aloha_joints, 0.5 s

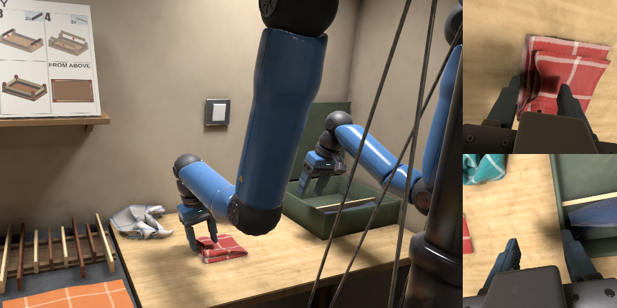R joints -6 -4 120 5 -100 8, 450 -155 148, 26 12 -96, 2 -99 -12, 58. L joints 2 6 89 13 -94 -1, 471 178 30, 0 -23 -97, 0 -97 23, 52. Torso joints 755. Base. Camera -424 577 549, 85 -45 -26, -45 -89 5
[0.034, 0.097, 1.545, 0.230, -1.647, -0.017, 0.55, -0.107, -0.069, 2.095, 0.094, -1.748, 0.134, 0.61, 0.755, 0.000, 0.000, 0.000]

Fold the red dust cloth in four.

[-0.029, 0.096, 1.568, 0.101, -1.660, 0.038, 0.55, -0.182, -0.041, 2.053, 0.081, -1.751, 0.198, 0.61, 0.755, 0.000, 0.000, 0.000]
